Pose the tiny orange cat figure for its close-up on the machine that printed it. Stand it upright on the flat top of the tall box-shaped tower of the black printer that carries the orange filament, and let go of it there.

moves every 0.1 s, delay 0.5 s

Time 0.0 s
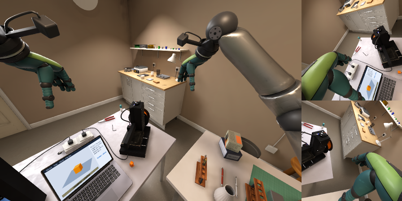C529 R542536359500600500482500598096t515488623i521606624m504606625r487607622l472604602e603540301 L431531322501600500518500402096t515512623i521394624m504394625r487393622l472396602e377502236

hold
Lm500502500
Li498500500m500519499r500511501l500502501
Li496500500m500544485r500542494l502524507
Li495500500m502555462r502563467l506554496
Lm502540457r503550448l507561468
Li498500500m502517470l505538455
Ll501511465
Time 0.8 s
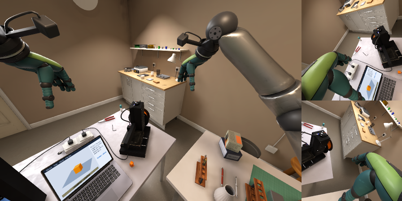C529 R542536359500600500482500598096t515488623i521606624m504606625r487607622l472604602e603540301 L431531322501600500518500402096t515512623i521394624m504396625r487393622l472396602e377502236

Lm500501494l500500486
Li500501500m500500495r500499495l500498494
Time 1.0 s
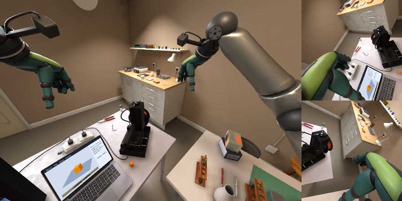C529 R542536359500600500482500598096t515488623i521606624m504606625r487607622l472604602e603540301 L431531322501600500518500402085t515512623i518395624m504429617r487424620l473412608e377502236

L497507499501502501500t500494501i500506501
L492517499502505503500t500489501i500511501
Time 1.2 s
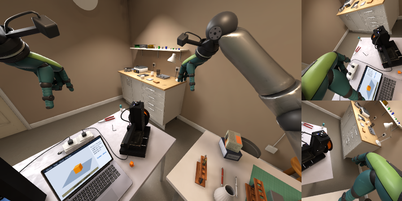C529 R542536359500600500482500598096t515488623i521606624m504606625r487607622l472604602e603540301 L431531322501600501518500402072t515512623i516396624m506455585r490460580l478459586e377502236

L486529498503507505500t500488501i500514501r500500499
L481539497503508506500t500487500i500514500
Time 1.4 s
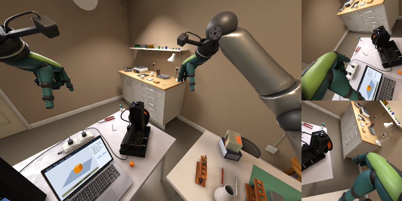C529 R542536359500600500482500598096t515488623i521606624m504606625r487607622l472604602e603540301 L431531322501600501518500402071t515512623i515395624m506457579r490461571l478462564e377502236

L478545497503509506500t500488500i500513500
L476548497504509507500t500487500i500513500
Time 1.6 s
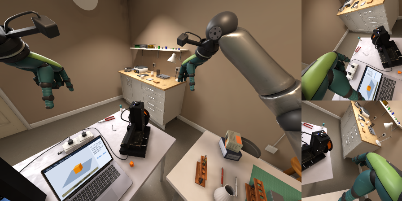C529 R542536359500600500482500598096t515488623i521606624m504606625r487607622l472604602e603540301 L431531322501600501518501402071t515512623i515396624m506457575r490460568l478461561e377502236

L475550496504510507500t500488500i500505500
L476550496504511508500t500496500i500504500
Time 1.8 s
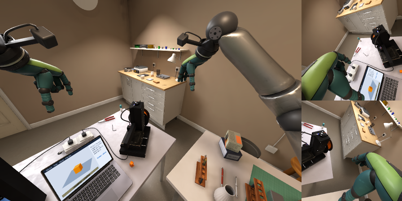C529 R542536359500600500482500598096t515488623i521606624m504606625r487607622l472604602e603540301 L429536322498600503514503401058t515504624i516404625m506457574r490459566l479461560e375504235

L478550497505511508500t500497500
L480552497505511508500t500502500i500501500e493600493
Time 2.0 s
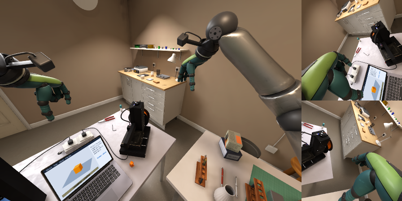C529 R542536359500600500482500598096t515488623i521606624m504606625r487607622l472604602e603540301 L424545321493600505507506400046t515496624i516413625m506457574r490460566l479461560e370511234

L485554497504511508500t500492499i500509499m500500499r500500499l500500499
L491555498504511509500t500498500i500501500m501500500r499500500l500501500
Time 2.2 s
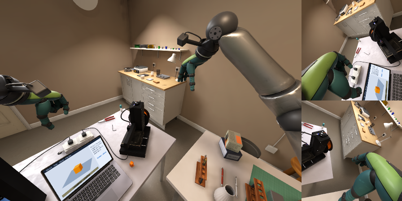C529 R542536359500600500482500598096t515488623i521606624m504606625r487607622l472604602e603540301 L418556321488599509499509400035t515489624i516421625m506457574r490460566l479461560e365522232

L503554500504511509500t500492499i500507499m500500499r500500499l500500499
L514552502504511508500t500502500i500496500m500500501r500500501l501500500
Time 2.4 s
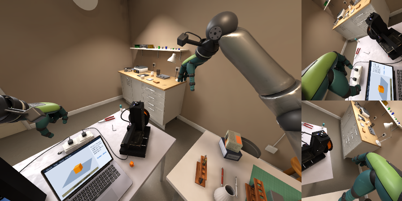C529 R542536359500600500482500598096t515488623i521606624m504606625r487607622l472604602e603540301 L414564320485598512493511401031t515485624i516422625m506457574r490460566l479461560e360537231

L526545505505510507500
L535539506504510507500e505515511
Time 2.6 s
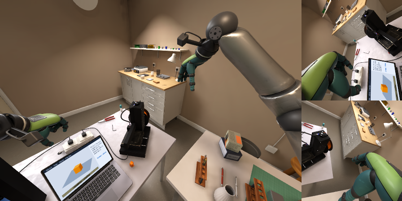C529 R542536359500600500482500598096t515488623i521606624m504606625r487607622l472604602e603540301 L409578320480596519481515403030t515485624i516423625m506457574r490460566l479461560e358559229

L541532507504509506500e514534523
L546526509504508505500e523547530
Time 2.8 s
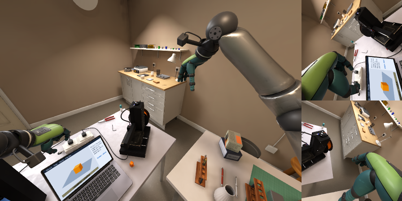C529 R542536359500600500482500598096t515488623i521606624m504606625r487607622l472604602e603540301 L408590320475594524472517405024t515481624i516427625m507457574r490460566l478461560e361578226

L551523509503508505500e531551533
L552521509502507504500
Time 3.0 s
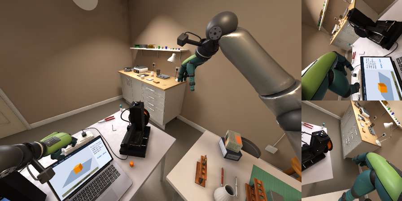C529 R542536359500600500482500598096t515488623i521606624m504606625r487607622l472604602e603540301 L411601321472592529463517409024t515480624i516427625m506457574r490460566l479461559e363585222

L552521509502505503500
L551523510501502501500
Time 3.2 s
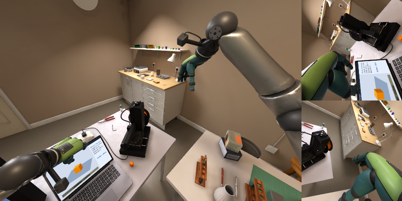C529 R542536359501600500482500598096t515488623i521606624m504606625r487607622l472604602e603540301 L419609322469589533456518412027t515482624i516424625m506457575r490460566l479461559e364588225

L548526511
L545530511
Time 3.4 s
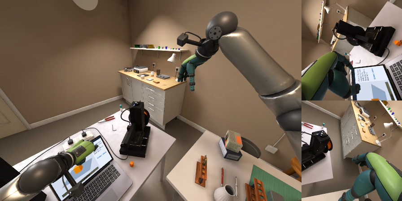C529 R542536359501600500482500598096t515488623i521606624m504606625r487607622l472604602e603540301 L430615324468587538450518415027t515483624i516424625m506457575r490460566l479461559e369598231

L541535511
L535541511
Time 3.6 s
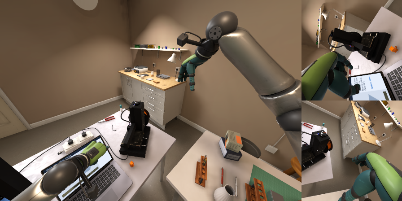C529 R542536359501600500482500598096t515488623i521606624m504606625r487607622l472604602e603540301 L441619326467585541446518418027t515483624i516424625m506457575r490460566l479461559e376609238

L526543511
L516543510
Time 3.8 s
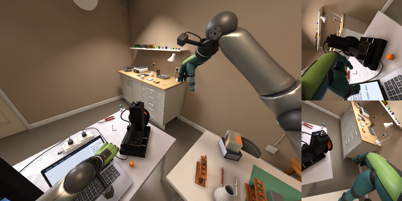C529 R542536359501600500482500598096t515488623i521606624m504606625r487607622l472604602e603540301 L452624329467585542445518419027t515483624i516424625m506457575r490460566l479461559e387618244

L508537508
L502528505
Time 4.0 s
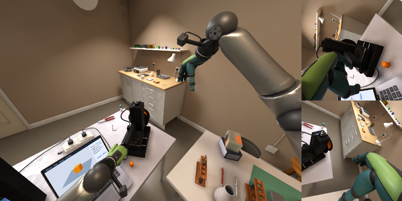C529 R542536359501600500482500598096t515488623i521606624m504606625r487607622l472604602e603540301 L462631331467585541445518419027t515483624i516424625m506457575r490460566l479461559e396625248

L500518503
hold
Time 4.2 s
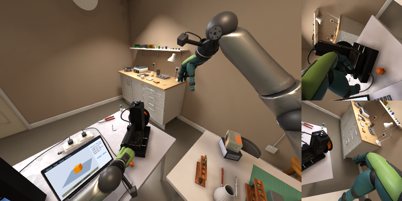C529 R542536359501600500482500598096t515488623i521606624m504606625r487607622l472604602e603540301 L469640334467585541445518419027t515483624i516424625m506457575r490460566l479461559e404630248

hold
L499500500
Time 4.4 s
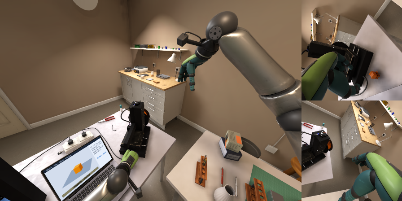C529 R542536359501600500482500598096t515488623i521606624m504606625r487607622l472604602e603540301 L472649336466585541445518419027t515483624i516424625m506457575r490460566l479461559e408632247

hold
L499503502
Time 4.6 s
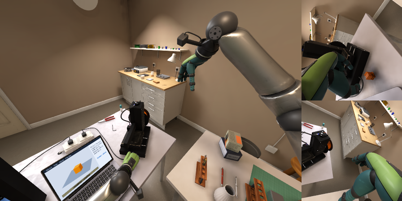C529 R542536359500600500482500598096t515488623i521606624m504606625r487607622l472604602e603540301 L472655337467585541445518419027t515483624i516424625m506457575r490460566l479461559e409633246

L499508507498499501500
L498513512497497502500
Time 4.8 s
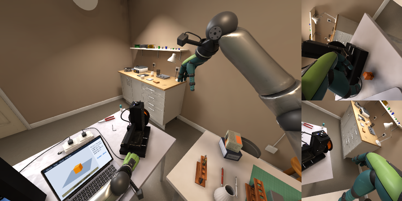C529 R542536359500600500482500598096t515488623i521606624m504606625r487607622l472604602e603540301 L472656337467585542445518419027t515483624i516424625m506457575r490460566l479461559e409633245

L497517515497497502500
L496520515497497501500
L497523513497497501500e508501509
